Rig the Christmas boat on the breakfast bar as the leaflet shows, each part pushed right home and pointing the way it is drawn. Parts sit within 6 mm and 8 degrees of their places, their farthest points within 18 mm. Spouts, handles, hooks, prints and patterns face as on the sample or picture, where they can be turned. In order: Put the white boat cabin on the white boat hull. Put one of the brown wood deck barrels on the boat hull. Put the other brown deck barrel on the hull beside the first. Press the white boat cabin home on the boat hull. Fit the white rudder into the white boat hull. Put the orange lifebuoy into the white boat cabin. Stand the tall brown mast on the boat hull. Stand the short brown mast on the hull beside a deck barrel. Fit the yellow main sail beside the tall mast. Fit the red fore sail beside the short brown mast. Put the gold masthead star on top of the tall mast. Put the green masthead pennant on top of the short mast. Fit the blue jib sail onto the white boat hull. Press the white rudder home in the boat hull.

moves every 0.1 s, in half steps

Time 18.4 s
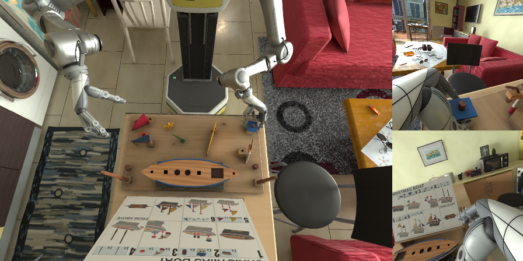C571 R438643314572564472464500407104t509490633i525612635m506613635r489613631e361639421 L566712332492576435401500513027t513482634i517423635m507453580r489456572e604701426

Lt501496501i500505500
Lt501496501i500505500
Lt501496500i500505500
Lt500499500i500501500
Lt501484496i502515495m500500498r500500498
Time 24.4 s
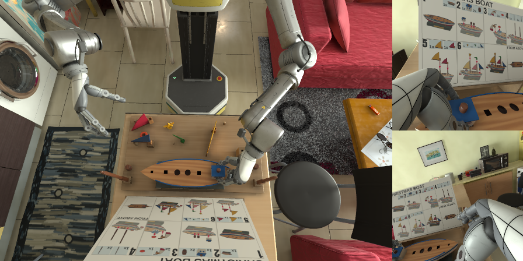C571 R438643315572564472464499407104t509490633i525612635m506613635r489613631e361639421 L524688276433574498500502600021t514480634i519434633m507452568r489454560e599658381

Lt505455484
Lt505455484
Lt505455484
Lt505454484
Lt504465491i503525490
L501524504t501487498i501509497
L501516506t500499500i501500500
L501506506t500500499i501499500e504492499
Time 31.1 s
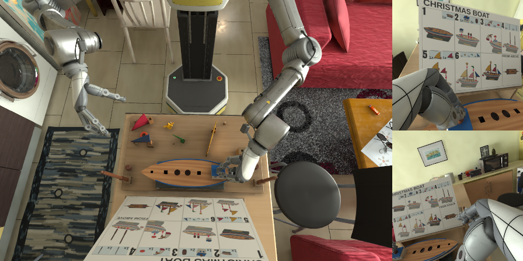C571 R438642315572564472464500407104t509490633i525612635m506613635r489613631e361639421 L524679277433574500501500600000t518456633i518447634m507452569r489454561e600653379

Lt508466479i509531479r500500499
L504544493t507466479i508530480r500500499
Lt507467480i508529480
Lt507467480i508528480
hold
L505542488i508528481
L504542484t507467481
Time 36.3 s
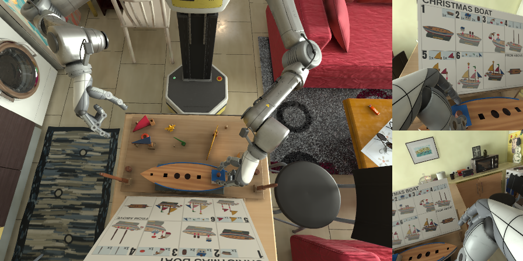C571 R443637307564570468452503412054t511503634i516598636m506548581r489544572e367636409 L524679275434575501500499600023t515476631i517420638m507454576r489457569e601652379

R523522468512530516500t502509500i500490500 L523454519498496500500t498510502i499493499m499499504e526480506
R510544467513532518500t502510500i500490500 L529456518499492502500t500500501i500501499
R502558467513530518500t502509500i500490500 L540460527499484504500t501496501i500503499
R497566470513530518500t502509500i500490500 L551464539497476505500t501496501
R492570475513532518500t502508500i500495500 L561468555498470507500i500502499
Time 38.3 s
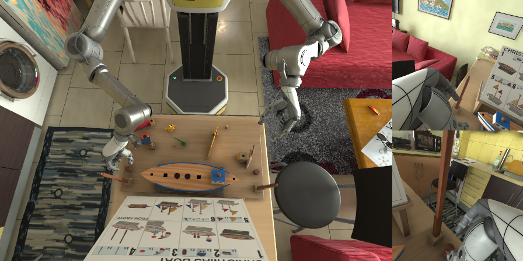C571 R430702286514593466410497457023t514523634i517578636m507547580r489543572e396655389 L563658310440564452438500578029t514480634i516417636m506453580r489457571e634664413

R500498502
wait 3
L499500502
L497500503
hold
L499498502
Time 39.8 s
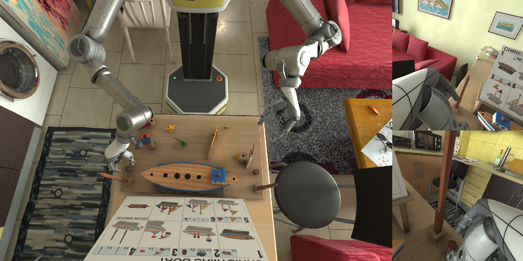C571 R430707285514593466410497457023t514523634i517578636m507547580r489543572e397658389 L563659310440564452438500578029t514480634i516417636m506453580r489457571e634664413

R502528500
R500520500
R498512500
hold
hold
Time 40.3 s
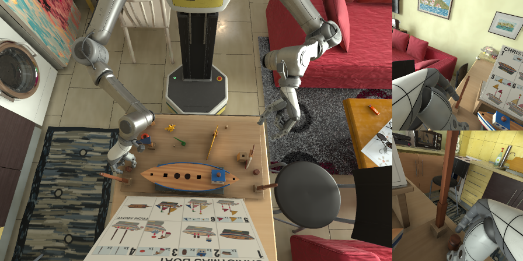C571 R430712284514593466410497457023t514523634i517578636m507547580r489543572e399660389 L563659310440564452438500578029t514480634i516417636m506453580r489457571e634664413

hold
Rt500503500i499495499
Rt501505500i500494499
Ri500495500
Rt501504500i500496500
Ri500496500
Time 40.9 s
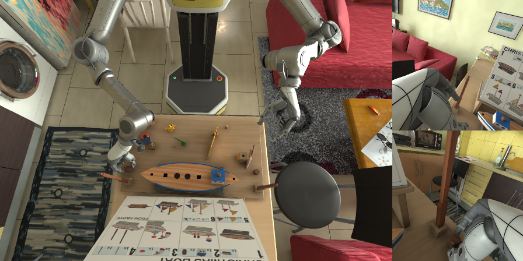C571 R430712284514593466410497457014t515529634i517572635m507547580r489543572e399660389 L563659310440564452438500578029t514480634i516417636m506453580r489457571e634664413

Rt501503500i500495500
Rt501503500i500496500
Rt501503500i500496500
Rt500499500i500499500
Rt501514496i502485495m500500498r500500498
Rt503530489i505471487m500500496r500500497
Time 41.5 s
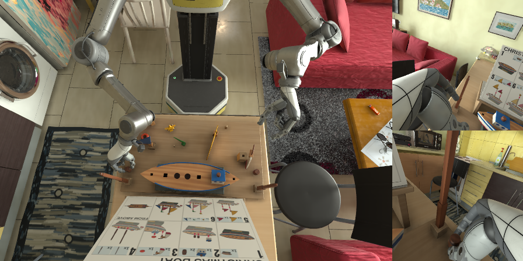C571 R430712284514593466410497457011t515530634i517568636m507547580r489543571e399660389 L563659310440564452438500578029t514480634i516417636m506453580r489457571e634664413

Rt505540482i508463480r500500497
Rt505539482i507464481m500500497r500500497
Rt504539482i507463481m500500497r500500497
Rt505538482m500500497r500500497
Rt504538482i507463480m500500497r500500497
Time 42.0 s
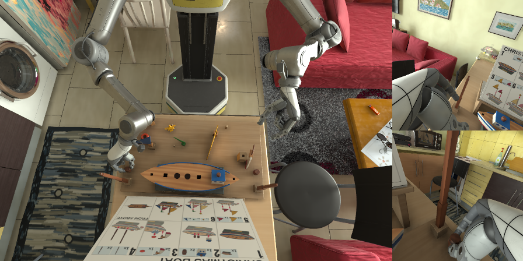C571 R430712284514593466410497457007t516534633i517566635m507548574r489544566e399660389 L563659310440564452438500578029t514480634i516417636m506453580r489457571e634664413

Rt504537483m500500497r500501497
R501496504t504537483m500500497r500501497
R501488504t504537483i507462480m500500497
R499474504498496500500t504538482m500500497r500501498e491484496
R499454506500490500500t504537482m500501498
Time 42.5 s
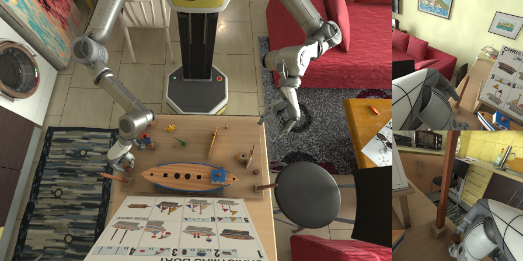C571 R430710285514593465410497456007t516534633i517566635m507548569r489545562e398659389 L563659310440564452438500578029t514480634i516417636m506453580r489457571e634664413

R503434512500482500500t504537483r500501499
R514416515500476498500t504537483m500501499r500501499
R530410513500472500500t504537483e475454498
R549412507502470500500t504537483e492452485
R567422498502468500500t504537483e509458477
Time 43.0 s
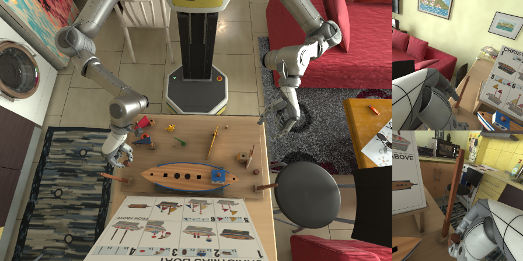C571 R437689287521593469422497437007t516534633i517566635m507549568r489546560e391649390 L563659310440564452438500578029t514480634i516417636m506453580r489457571e634664413

R582436490500468500500t504537483e524468471
R591452484500470500500t504537483e541478465
R598468480500470500500t504537483e553484462
R601482475500470498500t504537483e559490463
R600494471500470498500t504537483e565494463
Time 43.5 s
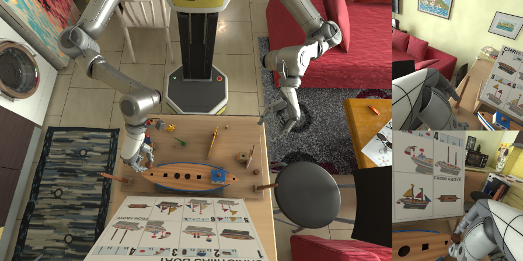C571 R462678282529593477443497418007t516534633i517566635m507549568r489546560e401642381 L563659310440564452438500578029t514480634i516417636m506453580r489457571e634664413

R594504471500472498500t504537483
R584512471500474500500t504537483
R567520478500478500500t504537483
R546522485498482499500t504537483
R525524492498490499500t504537483
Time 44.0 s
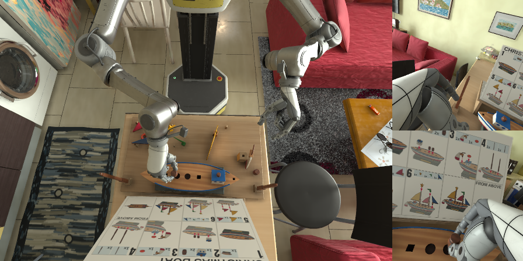C571 R483682275533593485463498407007t516534633i517566635m507549568r489546560e415643375 L563659310440564452438500578029t514480634i516417636m506453580r489457571e634664413

R508518498500496498500t504537483
R500510502t504537483
Rt504537483
R497500503498500500500t504537483
Rt504537483
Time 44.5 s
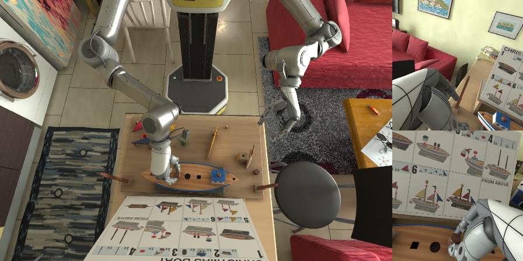C571 R484685275534593485465498407007t516534633i517566635m507549568r489546560e417645375 L563659310440564452438500578029t514480634i516417636m506453580r489457571e634664413

Rt504537483
Rt504537482
R497500503502500500500t504537482
R497504503504500499500t504537483
R497506503504500499500t504537483
R496508501t504537483
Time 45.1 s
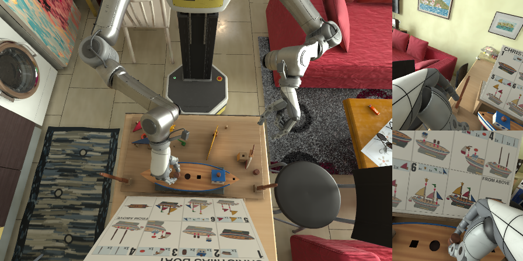C571 R484686275534593486465499406007t516534633i517566635m507549568r489546560e417645375 L563659310440564452438500578029t514480634i516417636m506453580r489457571e634664413

R496512501502500500500t504537483
R497514503t504537482
R497516503t504537483
R498516500t503537483e508502498
R498514500t503537483 Le501494496
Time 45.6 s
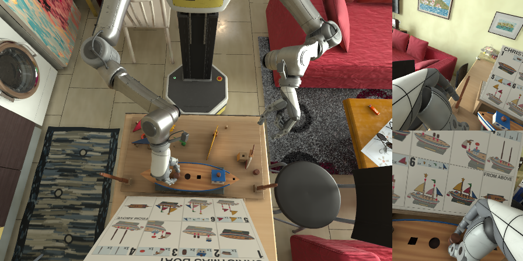C571 R484689275534593487465500406008t516534633i517566635m507549568r489546560e418646375 L563659310440564452438500578029t514480634i516417636m506453580r489457571e634664413

R498516500t503537483
Rt503537483
Rt503537483
Rt503538483
Rt503538483
R498512500t501520493i503479492 L499498496502496500500t500504500i500497500
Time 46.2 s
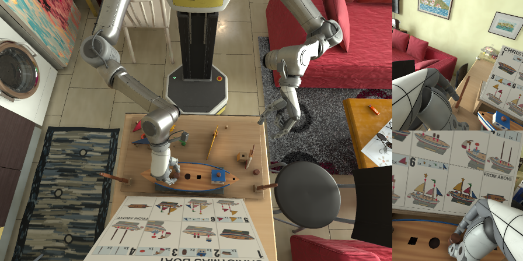C571 R484689275535593487465500406008t516533633i517566635m507549567r489546560e418646375 L563659311440564452438500578029t514480634i516417636m506453580r489457571e634663413

R499506502t500500499i500500501 L502496489502492500500i500496500
R497502503t500499500i500501500 L503502477503484497500i500497500
R497498505 L505514460505476497500i500499500
R497494505i500501499 L504530448505468497500i500501500
R497490505t500500499 L502544442507464494500
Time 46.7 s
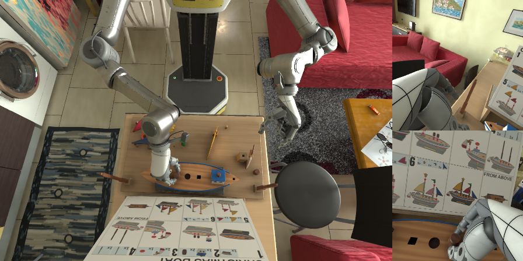C571 R483689275534593488465500406012t515531634i517568635m507549567r489546560e417645375 L565662301450567445425498566034t513484634i516414636m506453580r489457571e627665405

R493478506t499496500i500504500m500500501r500500501 L502552440507464494500e431516447
R489464507t499492500i500509500m500500502r500498505 L502556440507464494500e430514449
R480454511497504497500t499491501i500511501m500498507r500499506 L502560442507464494500e424514451
R465448519494508491500t499493500i500509500m500500506r500499506 L500564442507462494500e420512452
R446446530490512484500t499496500m500500507r500499506 L499564445505462495500
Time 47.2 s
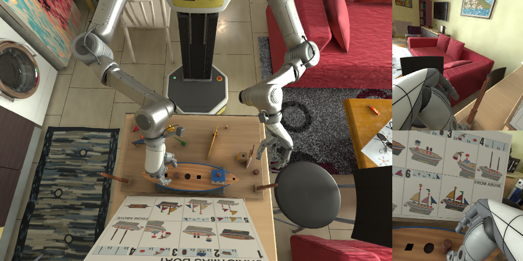C571 R479680277536592484462499408026t514522634i517580635m507548574r489545566e411642376 L567679284472573438408498538034t513484634i516414636m506453580r489457571e608669393

R423448539488516478500m500500506 L497566445505464495500
R411452547488518476500m500499505r500499503 L498566449507464496500
R405454550486518477500e407514564 L499568453507464496500
R404458552486520475500e410512569 L500562459505468495500
R404462552486520475500 L501552469505474495500
